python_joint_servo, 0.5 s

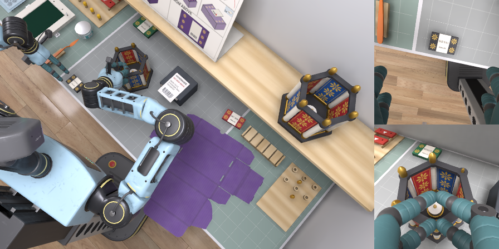R joints 107 9 -103 114 -131 78 10, 465 88 179, 75 20 -63, 26 -97 0, 0, tips 19 -7 131, 19 6 131, -19 6 128, -19 -7 128. L joints 13 92 6 133 -76 102 -45, 324 323 190, 0 0 -100, 0 -100 0, 112, tips 19 66 131, 19 -66 131, -19 -66 131, -19 66 131. Torso joints 633. Base. Camera 173 -390 1154, 24 15 -96, 54 -84 0
right.servo_j([1.867, 0.155, -1.792, 1.994, -2.278, 1.355, 0.180])
right.gripper.move(0.000)
right.move_thumb(0.019, -0.007, 0.131)
right.move_index(0.019, 0.006, 0.131)
right.move_middle(-0.019, 0.006, 0.128)
right.move_ring(-0.019, -0.007, 0.128)
left.servo_j([0.227, 1.607, 0.097, 2.323, -1.319, 1.782, -0.793])
left.gripper.move(0.112)
left.move_thumb(0.019, 0.066, 0.131)
left.move_index(0.019, -0.066, 0.131)
left.move_middle(-0.019, -0.066, 0.131)
left.move_ring(-0.019, 0.066, 0.131)
torso.move(0.633)
base.move(0.000, 0.000, 0.000)

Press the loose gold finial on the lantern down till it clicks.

right.servo_j([1.863, 0.153, -1.798, 2.002, -2.277, 1.360, 0.186])
right.gripper.move(0.014)
right.move_thumb(0.019, -0.015, 0.131)
right.move_index(0.019, 0.015, 0.131)
right.move_middle(-0.019, 0.018, 0.131)
right.move_ring(-0.019, -0.019, 0.131)
left.servo_j([0.233, 1.604, 0.099, 2.326, -1.316, 1.788, -0.789])
